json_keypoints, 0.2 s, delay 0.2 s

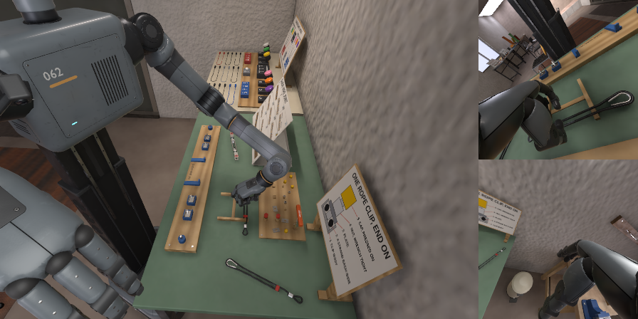R 477 -283 532, 0 0 -100, 100 0 0, 96, tips 17 -13 122, 29 106 123, 6 107 125, -18 107 121. L 438 213 50, 1 0 -100, 79 61 1, 9, tips 17 -28 108, 26 -64 109, 6 -44 74, -13 -40 66. Base. Camera 671 -300 794, -34 65 -68, 88 47 2
{"right": {"points": [477.2, -282.7, 651.6, 419.1, -282.7, 531.6, 535.1, -282.7, 531.5], "thumb": [16.8, -12.7, 121.9], "index": [29.1, 106.0, 123.5], "middle": [5.6, 107.0, 124.6], "ring": [-18.0, 106.8, 121.1]}, "left": {"points": [437.2, 213.3, 170.1, 449.8, 222.0, 50.2, 426.7, 204.3, 50.0], "thumb": [17.2, -28.4, 107.8], "index": [25.5, -64.4, 109.4], "middle": [5.6, -43.5, 74.4], "ring": [-13.1, -40.5, 66.2]}, "base": [0.0, 0.0, 0.000]}

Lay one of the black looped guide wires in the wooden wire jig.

{"right": {"points": [477.3, -282.8, 651.5, 419.2, -282.8, 531.6, 535.2, -282.8, 531.5]}, "left": {"points": [433.9, 218.8, 154.5, 446.5, 227.5, 34.6, 423.2, 209.8, 34.4], "thumb": [17.3, -28.2, 107.9], "index": [25.2, -64.5, 109.3], "middle": [5.6, -43.6, 73.9], "ring": [-13.2, -40.5, 66.3]}}
